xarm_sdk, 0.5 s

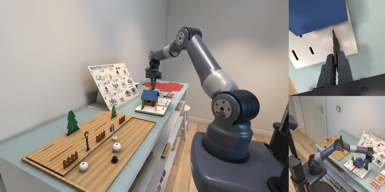R 446 -463 107, 0 0 -100, 100 -5 0, 7. Base. Camera 244 523 356, 25 -92 -30, -96 -27 3
arm.set_servo_cartesian([445.9, -462.7, 107.3, 179.9, -0.2, 87.0])
arm.set_gripper_position(55)
base.move(0.0, 0.0, 0.0)

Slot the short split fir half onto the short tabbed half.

arm.set_servo_cartesian([456.0, -435.6, 163.7, 179.9, -0.1, 86.5])
arm.set_gripper_position(170)
base.move(0.1, 0.2, 0.0)
